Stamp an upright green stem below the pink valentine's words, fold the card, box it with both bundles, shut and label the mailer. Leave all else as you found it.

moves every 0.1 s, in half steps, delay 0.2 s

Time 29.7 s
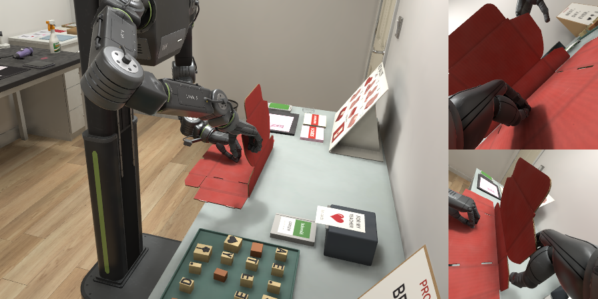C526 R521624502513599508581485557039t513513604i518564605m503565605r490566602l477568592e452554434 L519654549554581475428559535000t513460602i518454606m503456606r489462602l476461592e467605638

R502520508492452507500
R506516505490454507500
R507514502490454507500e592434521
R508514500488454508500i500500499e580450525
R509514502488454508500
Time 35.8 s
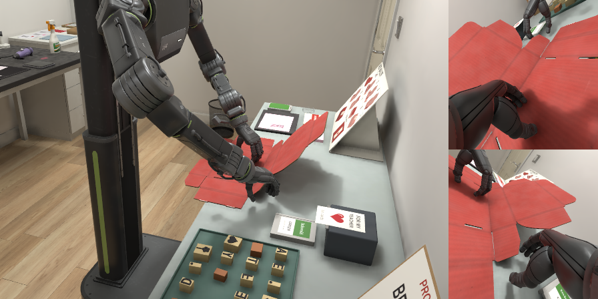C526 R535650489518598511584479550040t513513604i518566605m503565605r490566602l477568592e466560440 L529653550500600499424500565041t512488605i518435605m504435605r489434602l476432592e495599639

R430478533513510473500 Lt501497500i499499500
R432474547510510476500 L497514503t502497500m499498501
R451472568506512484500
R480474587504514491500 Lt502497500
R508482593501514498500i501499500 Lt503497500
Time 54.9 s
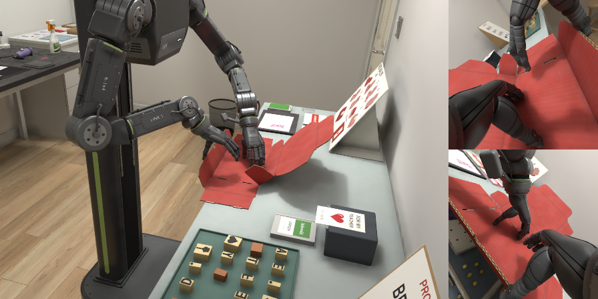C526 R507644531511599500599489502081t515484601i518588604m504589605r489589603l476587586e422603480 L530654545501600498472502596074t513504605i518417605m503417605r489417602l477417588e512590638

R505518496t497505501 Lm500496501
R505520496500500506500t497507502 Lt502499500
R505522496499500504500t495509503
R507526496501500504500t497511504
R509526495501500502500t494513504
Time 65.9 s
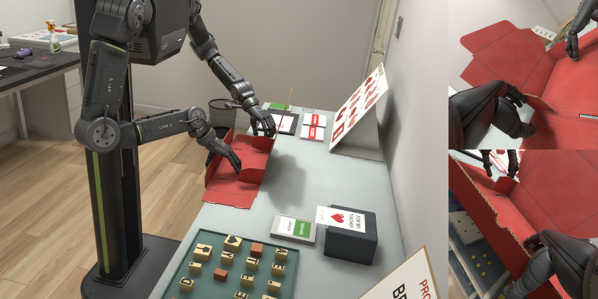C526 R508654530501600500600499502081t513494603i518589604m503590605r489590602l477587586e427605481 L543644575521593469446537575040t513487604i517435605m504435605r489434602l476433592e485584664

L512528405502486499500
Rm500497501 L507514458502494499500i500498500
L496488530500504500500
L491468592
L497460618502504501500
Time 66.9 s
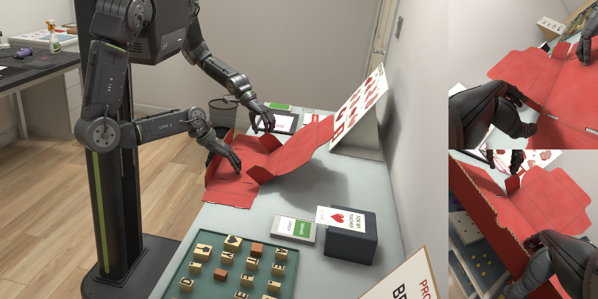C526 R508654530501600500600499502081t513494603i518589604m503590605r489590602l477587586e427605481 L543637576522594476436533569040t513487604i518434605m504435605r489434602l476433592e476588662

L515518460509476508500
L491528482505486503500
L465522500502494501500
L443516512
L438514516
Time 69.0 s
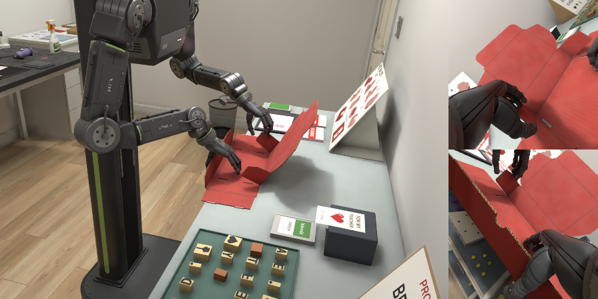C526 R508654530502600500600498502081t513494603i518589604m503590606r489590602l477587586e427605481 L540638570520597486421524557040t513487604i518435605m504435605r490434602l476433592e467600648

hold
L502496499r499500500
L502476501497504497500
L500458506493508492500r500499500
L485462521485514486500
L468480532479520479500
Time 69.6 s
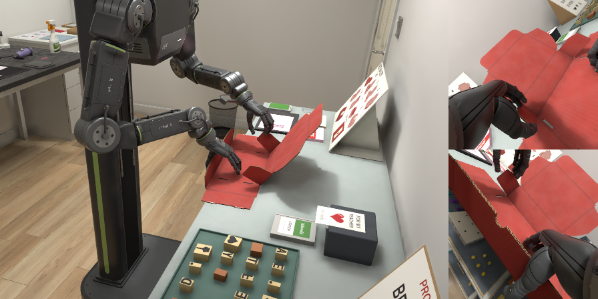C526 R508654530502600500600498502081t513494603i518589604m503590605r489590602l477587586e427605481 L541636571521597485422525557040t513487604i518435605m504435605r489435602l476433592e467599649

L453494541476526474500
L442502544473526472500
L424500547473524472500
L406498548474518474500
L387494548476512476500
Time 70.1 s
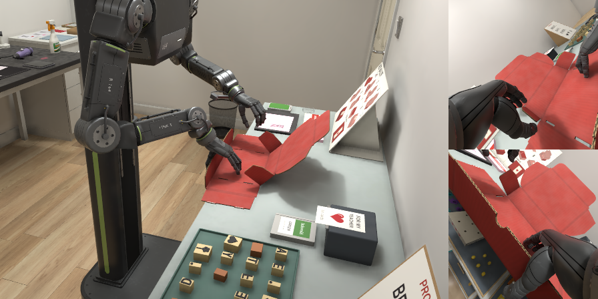C526 R508654530501600500600499502081t513494603i518589604m503590605r489590602l477587586e427605481 L533632577532589468437546563040t513487604i518435605m504435605r489434602l476433592e461589661

L379498543477506480500
L397522532481502485500
L430550518486502487500
Rm500494501 L485568504491504492500
L531570493495508497500
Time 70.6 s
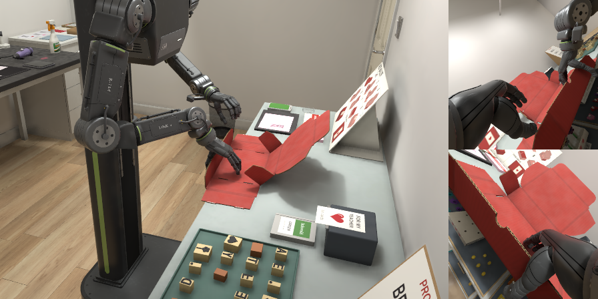C526 R508654530501600500600499502081t513494603i518589604m503590605r489590602l477587586e427605481 L512633585542577452449564558040t513487604i518435605m504435605r489434602l477433592e439577666

L567548487498516501500
Rm500493501 L582524482501526502500
L578506473501536502500
L565500460502542499500
L549498448502546499500
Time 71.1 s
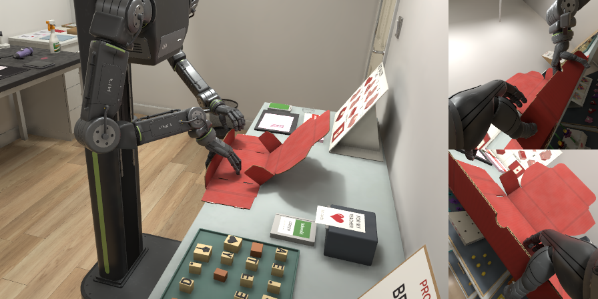C526 R508654530501600500600499502081t513494603i518589604m503590605r489590602l477587586e427605481 L520643583539574445457567560040t513487604i518435605m504435605r489434602l477433592e449584664

L535500440502546499500t499499500
L518498434501548502500
L503498432501548502500t499498500
L488498437502548501500t499498500
L477498442502548501500
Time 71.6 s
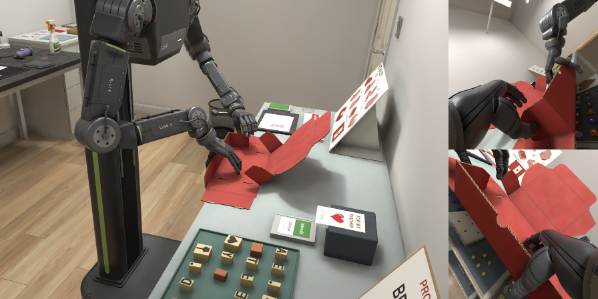C526 R509654530501600500600499502081t513494603i518589604m503590605r489590602l477587586e427605481 L527643572520574435479568571041t513488604i518435605m504435605r489434602l477433592e478584666

L469498451500550500500
Rm501494502 L464498461500550500500t500498500
L461500467500550500500
L457500473501550502500t501498500
L456500479501550502500
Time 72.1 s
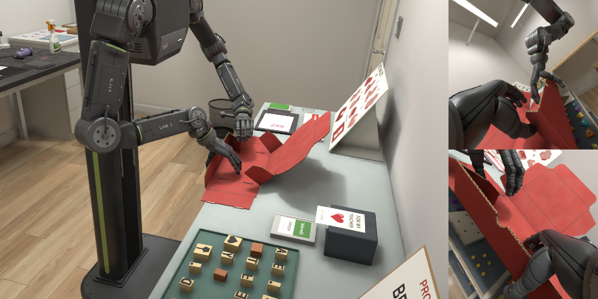C526 R509654530501600500600499502081t513494603i518589604m503590605r489590602l477587586e427605481 L522643561497574433504567574040t511487604i518435605m504435605r489434602l477433592e495584660

Rm501494501 L461498486502542501500
L484494496502516499500
L512492507500486500500t502499500
L531490514500466500500
L537486519500456500500t502500500
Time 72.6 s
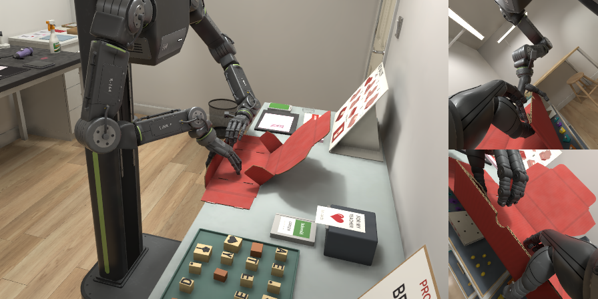C526 R509654530502600500600498502081t513494603i518589604m503589605r489590602l477587586e427605481 L515642558481574436522567571039t512486604i518435605m504435605r489434602l477433592e504583655

L533480528500452500500
L525472536500452500500
L518462549500452500500
L513458559500452500500
L506458565500452500500t500501500
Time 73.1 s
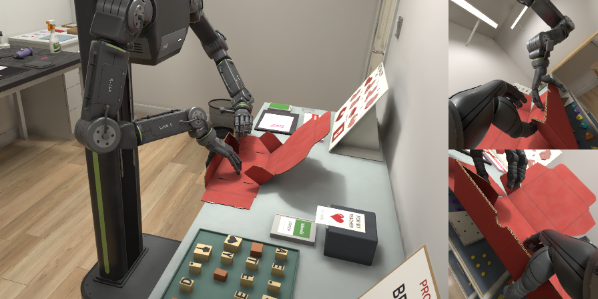C526 R509654530501600500600499502081t513494603i518589604m503589605r489590602l477587586e427605481 L522638564501574433499567574039t513486604i518435605m504435605r489434602l477433592e496581662

L502466570500452500500t499501500
L494482581500452500500
L489498591500452500500
L483516599499452498500
L480534602501454498500e364496498
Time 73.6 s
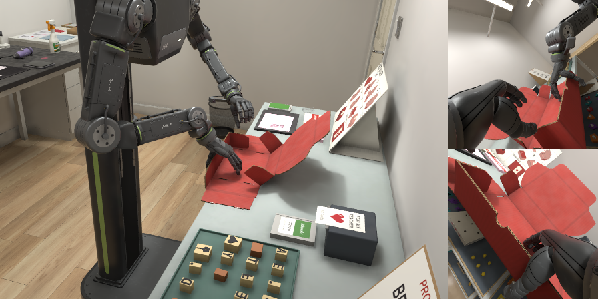C526 R509654530501600500600499502081t513494603i518589604m503590605r489590602l477587586e427605481 L523631578522574437474567570040t513487604i518435605m504435605r489434602l477433592e478575673

L478562596502462499500e387510483
L478580581502472499500e420522475
L482566553
hold
L496516509
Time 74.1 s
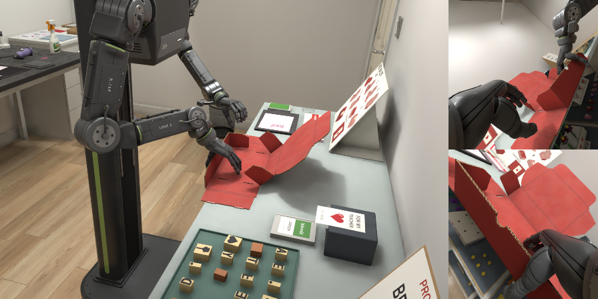C526 R508654530501600500600499502081t513494603i518589604m503590605r489590602l477587586e427605481 L520641597538574445458567561040t513487604i518435605m504435605r489434602l477433592e455575673

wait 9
Rt499500500m502493502
hold
hold
hold
hold
hold
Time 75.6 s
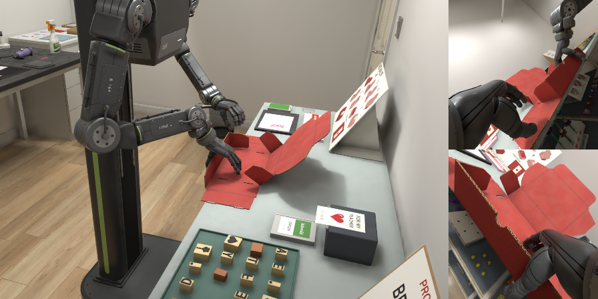C526 R508654530501600500600499502081t513494603i518589604m503589605r489590602l477587586e427605481 L519644599539574446456567560040t513487604i518435605m504435605r489434602l477433592e453576671

Rm501493501
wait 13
Rm501492501
hold
hold
hold
hold
hold
Rm501493502
hold
hold
hold
hold
Rm501494501
hold
hold
hold
hold
hold
hold
Rm500494501
hold
Rt500500501
hold
hold
hold
Rt500501500m501494502
hold
hold
Rm501495501
Rt500501500
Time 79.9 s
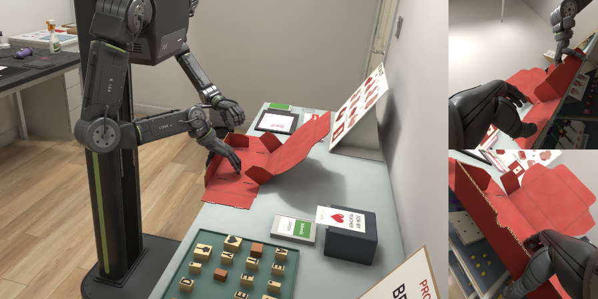C526 R508654530502600500600498502081t513493603i518589604m503589606r489590602l477587586e427605481 L519644599539574446456567560040t513487604i518435605m504435605r489434602l477433592e453576671

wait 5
Rm500495501
hold
hold
hold
hold
L503544512497498497500
L510584520492498494500
L530584510
L551550489495500497500
L554494478
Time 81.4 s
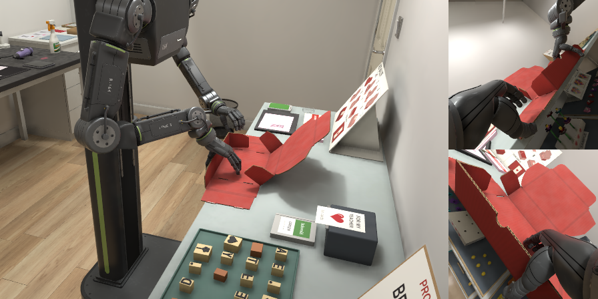C526 R508654530502600500600498502081t513493603i518589604m503590605r489590602l477587586e427605481 L520652602541572444458570558040t513487604i518435605m504435605r489434602l477433592e453580668

L543448477502502501500
Rm501495502 L524412474507508504500
L509396468512516507500
L498392451515522510500t500499500
L492398436518524511500
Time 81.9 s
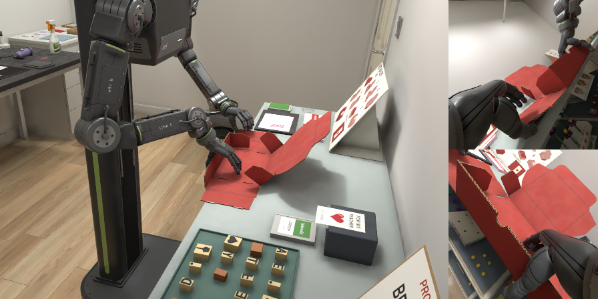C526 R508654530502600500600498502081t513493603i518589604m503590605r489590602l477587586e427605481 L528647598540572444459569559041t513488604i518435605m504435605r489434602l477433592e459582668

L484412417518526511500t500498500
Rm502494501 L481424406517526510500t500497500
L476442397515522508500t500496500
L475460393512518507500
L472482389509512504500t500496500
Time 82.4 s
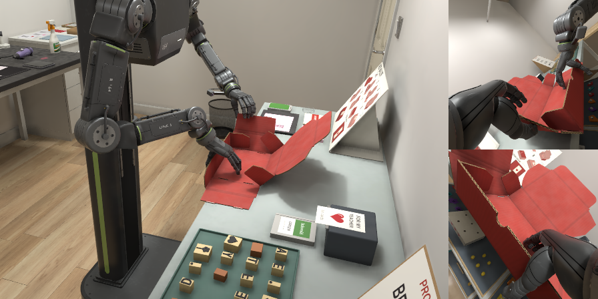C526 R508654530502600500600498502081t514493603i518589604m503590605r489590602l477587586e427605481 L525629583525582448465557574042t512489605i518435605m504435605r489434602l477433592e472569677

L475500399504508501500
L495500462502514499500
L519492536500524500500t502496500
Rt499501500m502494501 L540486595498530501500
L553486624498532501500t503495499
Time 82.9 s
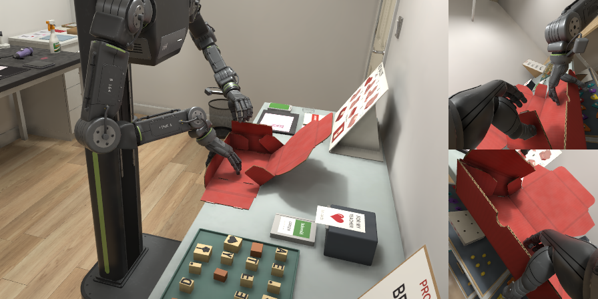C526 R508654530502600500600498502081t514493603i518589604m503590605r489590602l477587586e427605481 L521626567518585451472553580042t510489605i518435605m504435605r489434602l477433592e484575672

L554494634496534501500
Rm502494501 L552506637496538501500t501499499
L548522636494542502500t500502500
L544534629494542502500t499503501
L529530594496532501500
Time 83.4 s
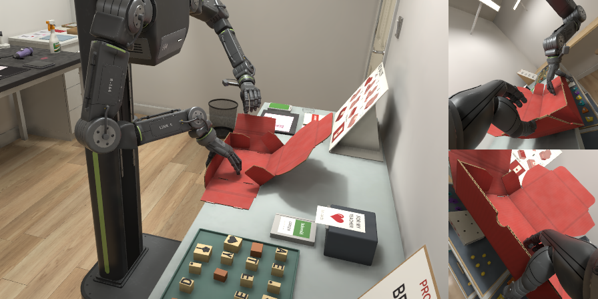C526 R509654530502600500600499502081t513494603i518589604m503590605r489590602l477587586e427605481 L531624591507583445492555583036t514484604i518435605m504435605r489434602l476433592e495553678

L515518552499518502500
hold
hold
hold
Rm501494502
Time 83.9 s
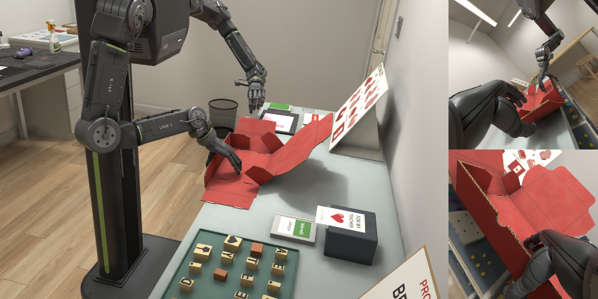C526 R509654530501600500600499502081t513494603i518589604m504590605r489590602l477587586e427605481 L535629606497582443505557582039t513487605i518435605m504435605r489434602l476433592e497554677

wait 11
Rt499501500
Rm501495501
hold
hold
hold
hold
hold
hold
hold
hold
hold
hold
Rm502495502
hold
hold
hold
hold
Rm501495501
hold
hold
hold
hold
hold
hold
Rt500500501
hold
hold
Rm502495501
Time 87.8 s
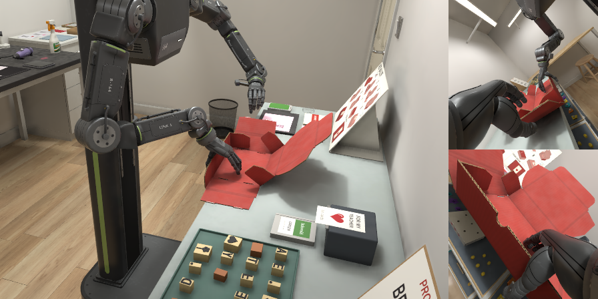C526 R509654530502600500600498502081t513493603i518589604m503590605r489590602l477587586e427605481 L535629606496582443505557582039t513487605i518435605m504435605r489434602l476433592e497554677

Rt500501500
hold
hold
hold
Rt499501500
hold
Rm501496501
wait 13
Rm501495501
hold
Rt499501500
hold
Rm501495502
hold
hold
hold
hold
hold
hold
hold
hold
hold
hold
hold
hold
Rm502495501
hold
hold
hold
hold
hold
hold
hold
hold
hold
hold
hold
hold
Rt500501501
hold
hold
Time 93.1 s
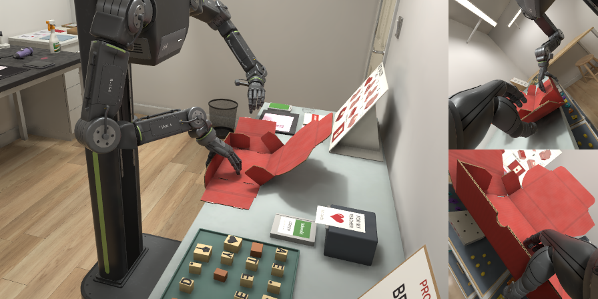C526 R509654530502600500600498502081t513493603i518589604m503590605r489590602l477587586e427605481 L535629606496582443505557582039t513487605i518435605m504435605r489434602l476433592e497554677

Rm501495501 L510540499498512501500
Rt500501500 L520580496496524501500
Rm501495501 L522596481494528502500
L515580464496522501500
L503544447500514500500
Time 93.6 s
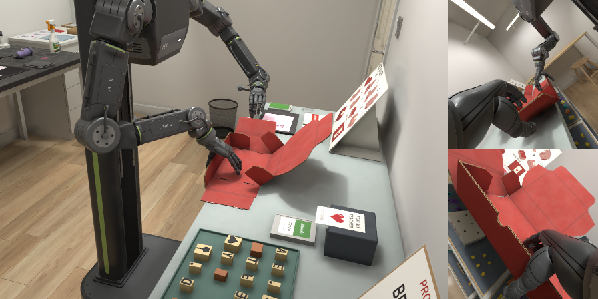C526 R508654530502600500600498502081t513493603i518589604m503590605r489590602l477587586e427605481 L537636606492581442511559580039t513487605i518435605m504435605r489434602l476433592e499560674

L492508436504506499500m500499500
L486482431506502498500
L485468434508500498500m499496501
R498510499 L485464436i500498500m499495501
Rm503497502 L486464437506500498500i500499500m499495501
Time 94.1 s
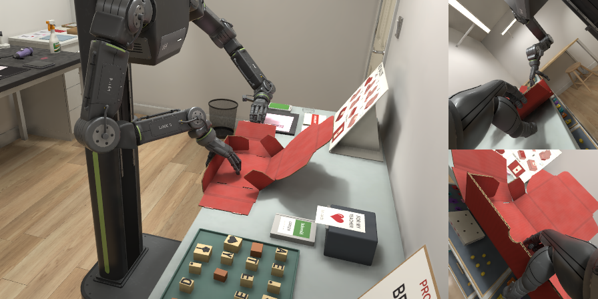C526 R508654530502600500600498502081t513493603i518589604m502588605r489590602l477587586e426605481 L537641596487580442517560578038t513487605i518435605m504438604r489434602l476433592e504570666

L485470436506500498500m499497501
Rm503498502 L483474436506500498500
Rm503498501 L481478435506500498500m500500501
L481482435506500498500
L484498438508500498500
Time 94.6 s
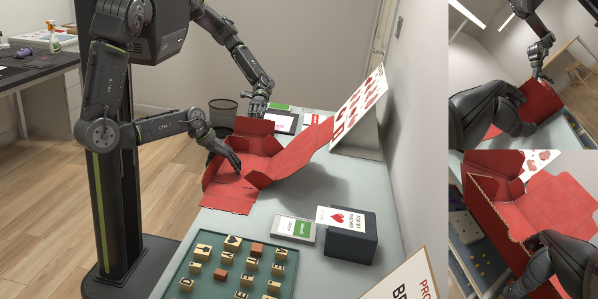C526 R508654530502600500600498502081t513493603i518589604m503589605r489590602l477587586e426605481 L534635583488583445518556581041t513487605i518434605m503432606r489434602l476433592e505568667

Rm503499501 L486514444510500497500m501501500
L488528453513500496500m501501499
L490532465514500498500
Rt499501500 L494524479
L497514490506500498500
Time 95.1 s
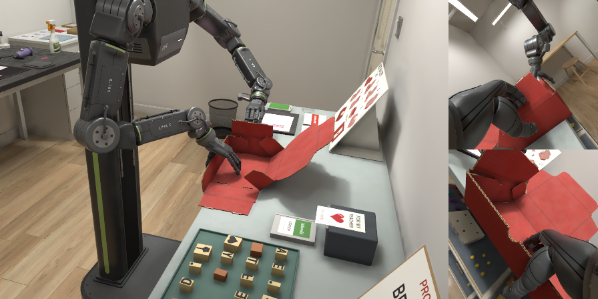C526 R508654530502600500600498501081t513493603i518589604m503589605r489590602l477587586e426605481 L531636572489587451519550584040t513487605i518434605m504434605r489434602l476433592e508570664

L498508494
Rm503500501
Li500497501m499499500
hold
hold
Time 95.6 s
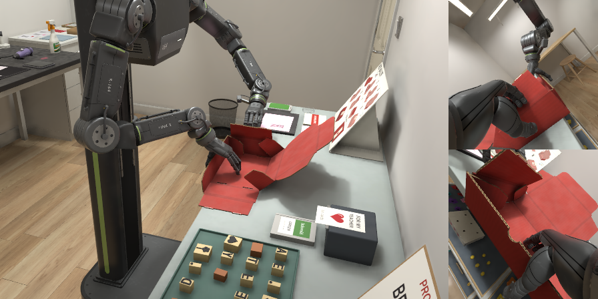C526 R508654530502600500600498501081t513493603i518589604m503589605r489590602l477587586e426605481 L530638571490588454519547586039t513487605i518436605m504435605r489434602l476433592e509571662

Li499496501
hold
Rm503500501 Li500495500
Rt501500500 Li500495500m500501500
hold
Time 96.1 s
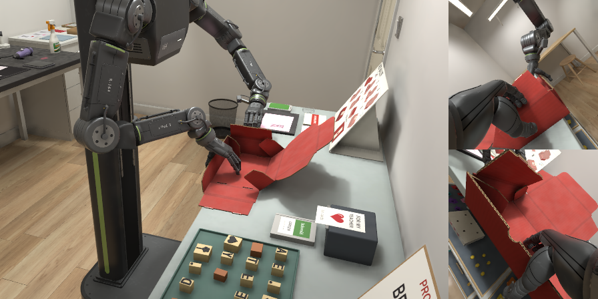C526 R508654530502600500600498501081t513493603i518589604m503589605r489590602l477587586e426605481 L530638571490588454519547586039t513487605i517436606m503434605r489434602l476433592e509571662

hold
Li500495501
hold
Rt499500500
Rm503501501 Li500494500
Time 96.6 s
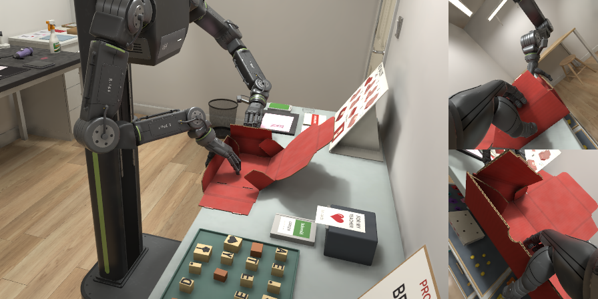C526 R508654530502600500600498501081t514493603i518589604m503589605r489590602l477587586e426605481 L530638571490588454519547586039t513487605i517435605m503435605r489434602l476433592e509571662

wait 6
Rm503501500
hold
hold
Rm503501501
Rm503501501
hold
Li500494500
hold
hold
Li501494501
hold
hold
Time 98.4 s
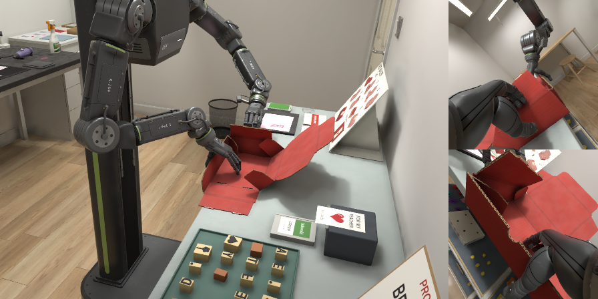C526 R508654530502600500600498501081t513493603i518589604m504590605r489590602l477587586e426605481 L530639571490588454519547586039t513487605i518434605m503435605r489434602l476433592e509571662

hold
hold
Li500494500
hold
hold
Rm502501501 Li500495500
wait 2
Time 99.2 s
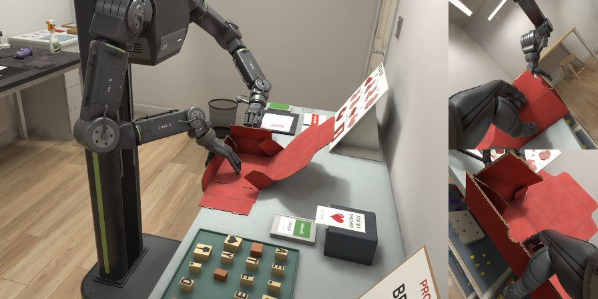C526 R508654530502600500600498501081t513493603i518589604m504590605r489590602l477587586e426605481 L530639571490588454519547586040t513487605i518434605m503435605r489434602l476433592e509571662

hold
hold
Li500495501
hold
hold
Rm503501500 Li500496500
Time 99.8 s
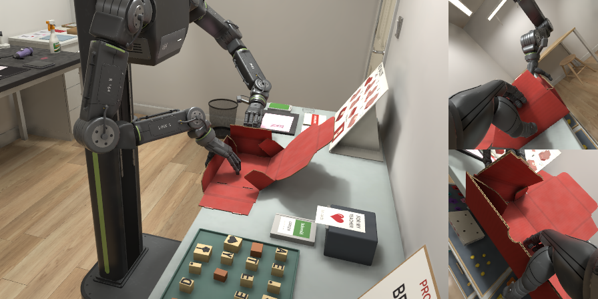C526 R508654530502600500600498501081t513493603i518589604m503590605r489590602l477587586e426605481 L530639571490588454519547586040t513487605i518434606m503435605r489434602l476433592e509571662

hold
hold
hold
Rm502500501
Rm502499501
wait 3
Li500497500
Rm502498501
hold
hold
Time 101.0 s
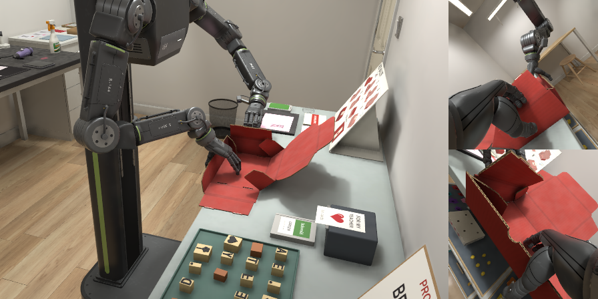C526 R508654530502600500600498501081t513493603i518589604m504591605r489590602l477587586e426605481 L530639571490588454519547586040t513487605i517434605m503435605r489434602l476433592e509571662

hold
hold
hold
Rm502497501
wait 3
Li501497500
hold
Rm501496502 Li500498500
Li500498500
hold
hold
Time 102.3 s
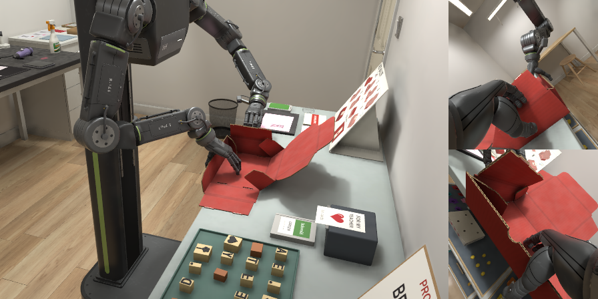C526 R508654530502600500600498502081t513493603i518589604m503590605r489590602l477587586e426605481 L530639570490588454519547586040t513487605i518434605m503435605r489434602l476433592e509571662

hold
hold
Rm502496501
Li500497501
hold
hold
hold
Rm502495501
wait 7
Rm502494502
hold
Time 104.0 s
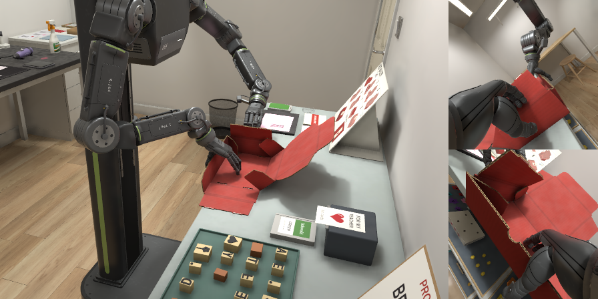C526 R508654530502600500600498502081t513493603i518589604m503590605r489590602l477587586e426605481 L530639571490588454519547586039t513487605i518435606m503435605r489434602l476433592e509571662

hold
hold
hold
hold
Li501497500
hold
hold
Rm502494501 Li500497500
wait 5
R500512500500500506500m502493502 L507498508496500501500
R500512500500500508500 L512492519494500502500
R500514500501498510500 L517486528490500503500
R500516500501498512500 L517480528490502503500
R498516501500500515500 L514476521490502503500
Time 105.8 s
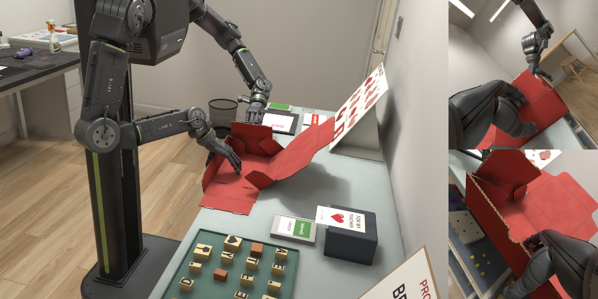C526 R509654530502600500600498502081t513493603i518589604m504589605r489590602l477587586e427605481 L531638572489587452519549585040t513487605i518433605m503435605r489434602l476433592e509571662

R498514501499500519500 L509474510490500503500i500501500
R500512500500500521500 L503476495i500502500m501499500
R500512500500498523500 L496478480496500501500
R499512498502498522500m502495503 L492484467
R499512498502498522500t500501500 L491490461i500501500
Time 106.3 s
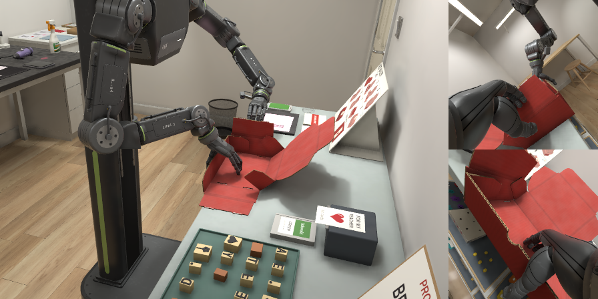C526 R509653530496600499600504501081t513493603i518589604m503589604r489590602l477587586e429605481 L533633575488584447519555582040t513487605i518433605m503435605r489434602l476433592e507569664

L493496469m500498501
L496498480
L500500492502500499500
Rm502496503 Lm499500500
hold
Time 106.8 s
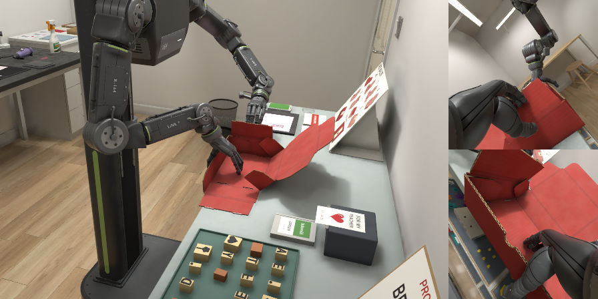C526 R509652530490599500599510502081t513494603i518589604m503589605r489590602l477587586e432606482 L532631569488584447519555581040t513487605i518435605m504434606r489434602l476433592e509570663

Rm502497503
R496518499
hold
Li499499500
Rm502498502
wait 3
Rm502499502
Li501498501
hold
Li501498500
Rm502500502
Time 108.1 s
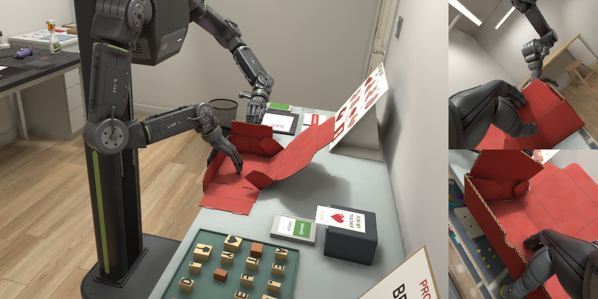C526 R509652530490599499599510502081t513494603i518589604m503589605r489590602l477587586e432606482 L532631569488584447519554582040t513487605i517435605m503434605r489434602l476433592e509570663

hold
Li500499500
hold
hold
Rm502500501
Rm502501501
hold
R496518499501500510500
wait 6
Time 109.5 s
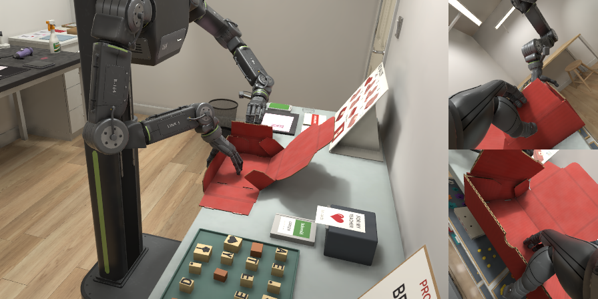C526 R509652530490599499599510502081t513494603i518589604m503590605r489590602l477587586e432606482 L531631569488584447519554582040t513487605i517434605m503434605r489434602l476433592e509570663

Li499500500
hold
hold
Rm502500502
Li500499500
hold
Li501499500
hold
hold
hold
Rm502500503
hold
hold
hold
Rm502501501
hold
hold
hold
Rt499500500
Li500499500
hold
Rm503501501
hold
hold
Rm502501501
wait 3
Rm503500501
hold
hold
L496504487504498499500i499499501
L490508474508498498500
Rt500500501 L487512464512498497500
Rt500500501 L487514464514498498500i500499500
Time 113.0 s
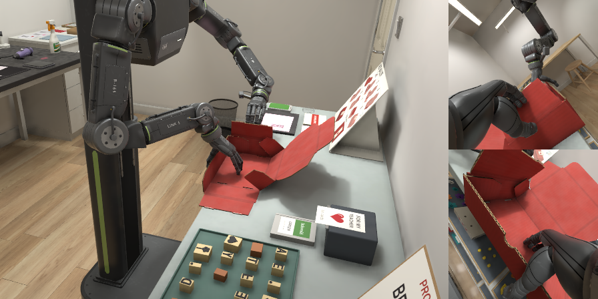C526 R509652530489599499599511501081t513493603i518589604m503590605r489590602l477587586e432606482 L531631569488584447519554582040t513487605i518434605m503434605r489434602l476433592e509570663

Rt500501500 L492512473
L496508485506500498500
Rt500503500m502499502 Li501496500
Rt500502501
Li501495500
